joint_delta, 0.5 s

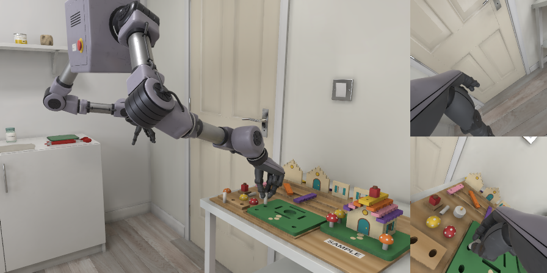R joints -29 46 104 30 -35 18, 350 -483 866, -1 0 -100, 100 -1 -1, 3, tips 15 36 124, 21 55 125, 5 55 125, -12 42 56, -28 40 51. L joints -32 33 119 15 -48 21, 329 387 892, 0 1 -100, -100 0 0, 96, tips 15 12 123, 26 -105 124, 5 -106 125, -16 -106 122, -40 -102 103. Torso joints 575. Base. Camera -386 -1149 1237, 58 79 -18, 81 -59 1

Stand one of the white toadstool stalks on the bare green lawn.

R502484493480507495497t501512496i499493497m500494497r500500500l500500500 B500500500
